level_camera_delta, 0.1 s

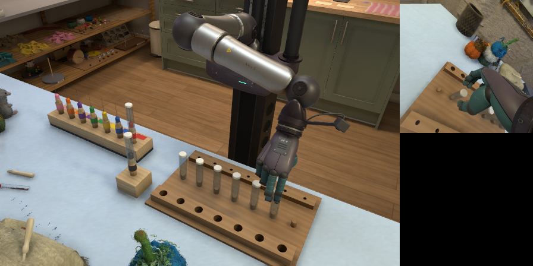R 191 563 553, 0 100 0, -51 0 -86, 40, tips 15 18 124, 24 74 125, 7 74 125, -10 40 66, -21 39 59. Base. Camera 666, 1 58 81, 100 -1 0

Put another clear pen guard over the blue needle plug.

R500521500500500500492t500504500i500495500m500495500l500500500 B500500500
